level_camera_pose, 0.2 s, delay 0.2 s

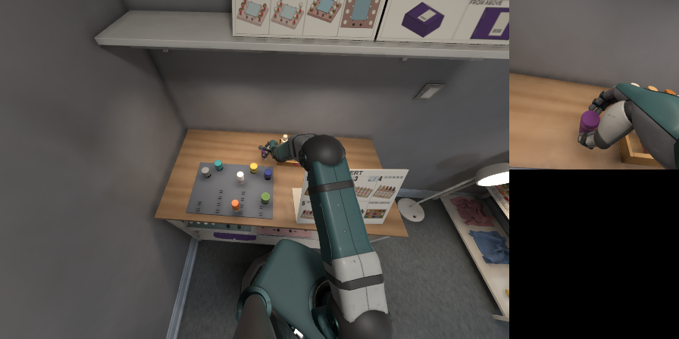R 60 777 605, -45 87 19, 39 0 92, 46, tips 15 17 124, 24 77 126, 6 78 126. Base. Head 35 58. Camera 850, 0 85 53, 100 0 0
R515694401455587519539500592046t500500500i500500500m500500500 B500500500 E500500

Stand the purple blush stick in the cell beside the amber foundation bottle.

R515694401455587519539500592035t500505500i500494500m500494500
